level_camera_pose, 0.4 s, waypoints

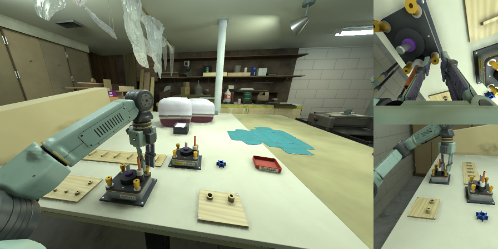R -156 283 422, 0 100 1, 49 -1 87, 23. Base. Camera 375, 0 28 96, 100 0 0
R461571355500600501549499587023 B500500500

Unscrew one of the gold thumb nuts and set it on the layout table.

R461571355500600500598500518023
